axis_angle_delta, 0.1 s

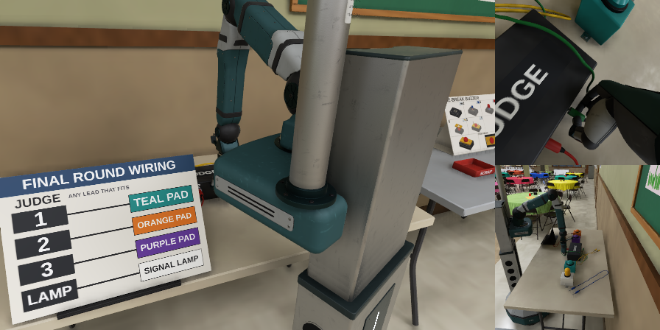R 451 -76 34, 28 53 -80, -40 -70 -60, 0, tips 15 36 106, 18 57 109, 7 45 63. Base. Camera -287 526 583, 64 -65 -41, -70 -71 4

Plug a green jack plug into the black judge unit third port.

position: 1.0 -0.4 0.0; rotation: -0.22 -0.86 0.45 0.2; gripper: 0.0; thumb: 0.5 1.9 -1.2; index: 0.4 -2.0 -1.4; middle: 0.0 0.0 0.0
base: 0.0 0.0 0.0
